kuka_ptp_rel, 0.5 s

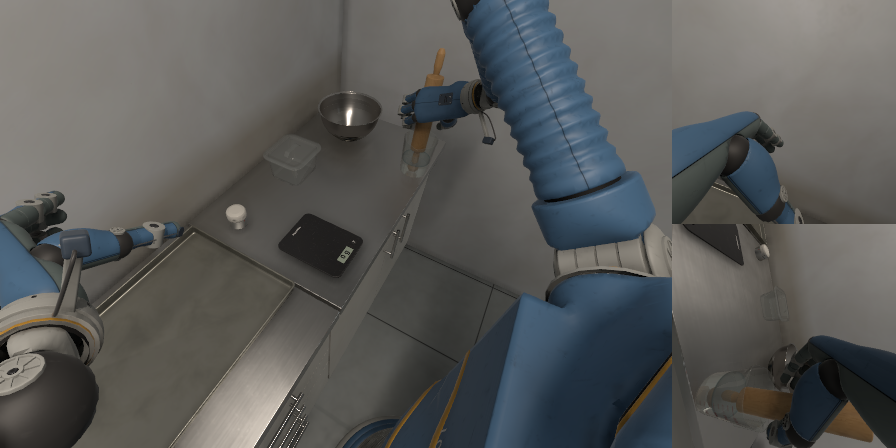R joints 131 21 -66 109 -59 64 -5, 474 -892 200, 25 -63 -73, 93 37 0, 80, tips 27 21 198, 37 127 200, 7 128 200, -22 128 194. L joints 137 38 50 126 28 40 -8, 700 14 443, 37 -79 -49, -92 -37 -11, 154, tips 26 17 196, 37 -167 199, 7 -168 200, -22 -169 194. Torso joints 324. Camera 246 127 828, 31 -57 -76, -86 -51 3

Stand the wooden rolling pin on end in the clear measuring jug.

R: PTP_REL {A1 4.63, A2 -8.40, A3 -1.78, A4 14.69, A5 1.03, A6 2.77, A7 -4.80}
R: GRIP(80.7)
L: PTP_REL {A1 -0.02, A2 -0.14, A3 0.03, A4 -0.06, A5 0.05, A6 0.04, A7 0.02}
